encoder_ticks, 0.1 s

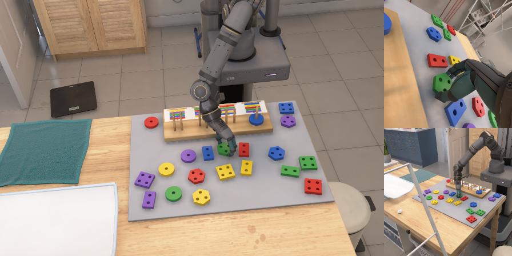R joints -4 44 -36 109 89 51 -124, 488 -108 775, 0 0 -100, 85 53 0, 46, tips 13 11 104, 17 69 105, 3 69 105. Torso joints 492. Base. Camera 1427 -249 1813, -71 3 -70, 9 99 -5
2006,2546,1644,3285,3066,2629,637,46,13,11,104,17,69,105,3,69,105,492,0,0,2048

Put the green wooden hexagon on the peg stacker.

1991,2541,1625,3286,3060,2638,648,31,14,23,102,17,58,104,3,63,104,492,0,0,2048
